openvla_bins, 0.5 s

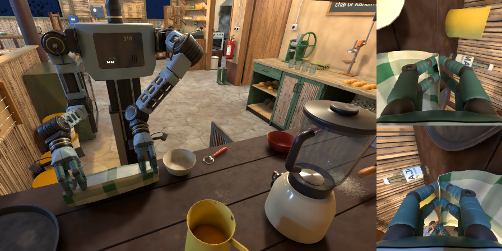R -324 186 545, 52 79 -33, -21 49 85, 0, tips 18 -4 132, 19 8 132, -19 7 128, -19 -4 131. L -126 151 617, 30 86 -41, 21 -48 -85, 0, tips 19 5 131, 19 -8 131, -19 -6 131, -19 7 133. Camera 1400, 2 -87 -50

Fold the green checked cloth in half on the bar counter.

129 166 143 128 128 128 0 128 128 128 128 128 128 128 128 128 128 128 128 129 165 141 128 128 128 1 128 128 128 128 128 128 128 128 128 128 128 128
